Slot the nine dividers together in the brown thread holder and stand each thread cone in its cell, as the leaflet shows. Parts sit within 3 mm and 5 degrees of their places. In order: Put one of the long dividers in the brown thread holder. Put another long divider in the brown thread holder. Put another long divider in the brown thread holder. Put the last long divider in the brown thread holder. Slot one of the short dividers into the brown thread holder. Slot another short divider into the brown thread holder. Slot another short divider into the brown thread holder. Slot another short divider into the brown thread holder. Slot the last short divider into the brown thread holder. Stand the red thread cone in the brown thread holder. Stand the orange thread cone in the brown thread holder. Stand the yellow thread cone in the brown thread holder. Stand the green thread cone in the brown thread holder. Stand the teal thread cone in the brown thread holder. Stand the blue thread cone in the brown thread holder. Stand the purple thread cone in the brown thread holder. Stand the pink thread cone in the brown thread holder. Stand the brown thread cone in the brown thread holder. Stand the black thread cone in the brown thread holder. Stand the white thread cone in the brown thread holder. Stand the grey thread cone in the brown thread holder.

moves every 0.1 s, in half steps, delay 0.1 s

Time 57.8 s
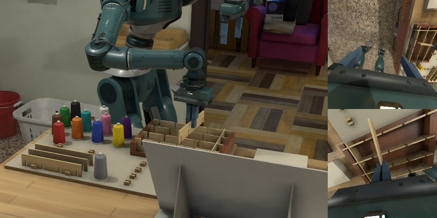C522 R535671640500600500408500538003e463620659 L566618716500600500449500414110e591568787

R530514505500486500500
R512508502500494498500
R504502501
hold
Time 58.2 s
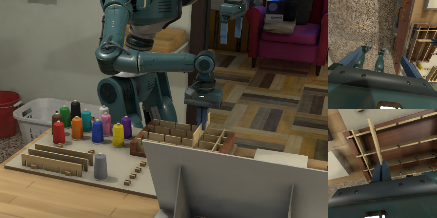C522 R539672641500600500405501532003e467622660 L566618716500600500449500414110e591568787

hold
R500508500
R500514498
R500520500
R500522500
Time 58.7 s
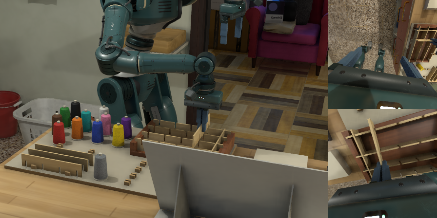C522 R539674641500600500405500532003e467623660 L566618716500600500449500414110e591568787

R500524500
R500524500
R500524500
R500524500
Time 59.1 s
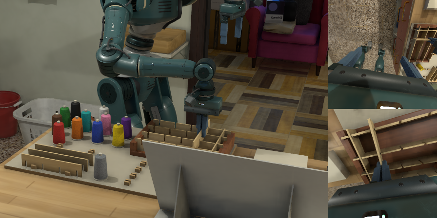C522 R539680641500600500405500532003e467624661 L566618716500600500449499414110e591568787

R500526500
R500536500500500502500
R500524500
R500504500
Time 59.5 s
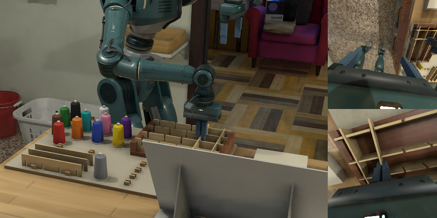C522 R539685641499600500405500532004e468626662 L566618716500600500449500414110e591568787

hold
hold
R500502500500500500510
hold
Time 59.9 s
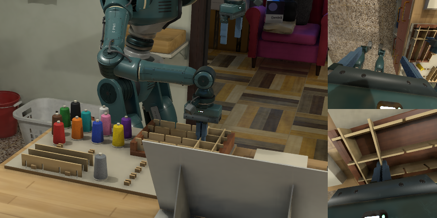C522 R539685641500600500405500532005e468626662 L566618716500600500449499414110e591568787

hold
hold
R500496500
R500478500
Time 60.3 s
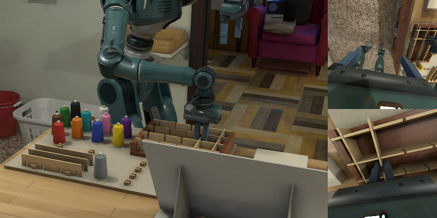C522 R539685641500600500405500532013e467626662 L566618716500600500449499414110e591568787

R500456498500498500500
R496430497500492500500
R486412498500486500515
R457424493500474500500
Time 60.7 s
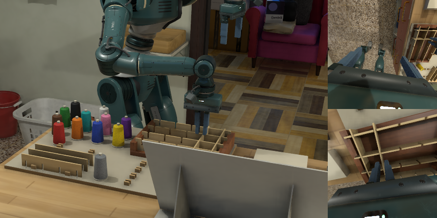C522 R538671641500600499404500527019e465621659 L566618716500600500449499414110e591568787

R427448486500466500500
R410474481502462500500
R404490480502462500500
R402498481500460500500
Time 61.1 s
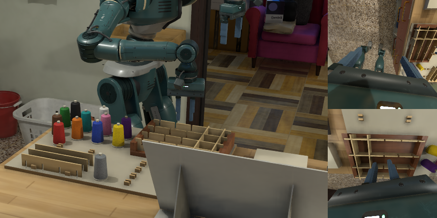C522 R520663637500600500400500499028e448608658 L566618716500600500449499414110e591568787

R402500481500460500500
R402500479500462500500
R402500479500462500500
R402500481500462500500e468382523
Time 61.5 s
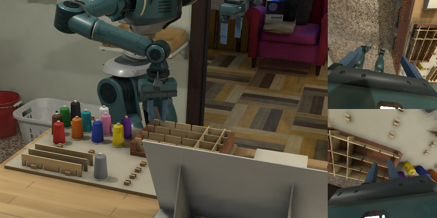C522 R499663633500600499405500469028e433583660 L566618716500600500449499414110e591568787

R402498481500462500500e479400527
R402498479500462500500e481420529
R400502481500460502500e483442528
R402504479500460500500e483456526
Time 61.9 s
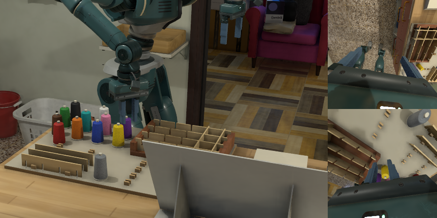C522 R477663629500600499418499443028e429565667 L566618716500600500449499414110e591568787

R402504479500462500500
R402506479500460502500
R402510481500460502500
R404516482500460500500
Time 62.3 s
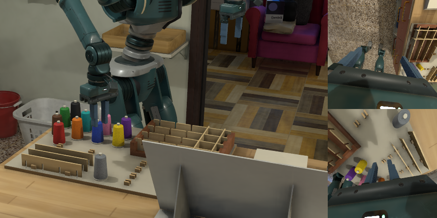C522 R455665625499600499437499422028e425559671 L566618716500600500449499414110e591568787

R406522482500460500500
R414532483500462500500
R427538486500466500500
R453538490500474502500
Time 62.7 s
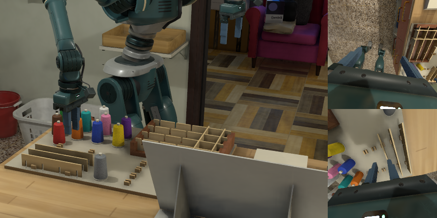C522 R437671621500600499461499408028e421563673 L566618716500600500449499414110e591568787

R479532494500482502500
R494518499
hold
hold
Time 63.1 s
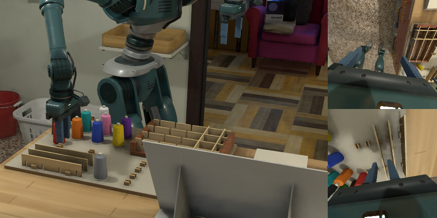C522 R434675621499600499469499405028e422566671 L566618716500600500449499414110e591568787

R500500500
R500502500500500500486
R500514500
R500526500
